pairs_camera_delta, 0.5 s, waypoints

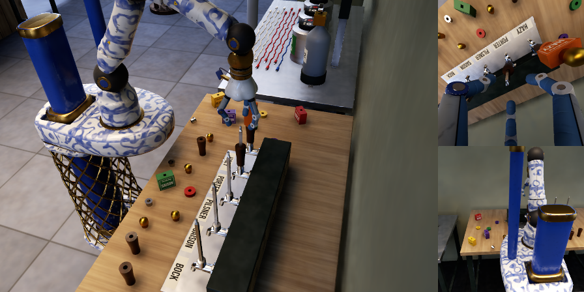R 67 -77 1052, 5 75 66, 98 -16 11, 59, tips 0 -38 147, 33 19 146, -32 19 147. Base. Camera 941, -4 -75 -66

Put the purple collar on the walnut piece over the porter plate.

position x=+47 y=-92 z=+38 rotation rx=+0.1 ry=-0.2 rz=+0.1 grip=+1 thumb thumb_x=+0 thumb_y=+0 thumb_z=+0 index index_x=+0 index_y=+0 index_z=+0 middle middle_x=+0 middle_y=+0 middle_z=+0 | base forward=+0 left=+0 turn_left=+0.0
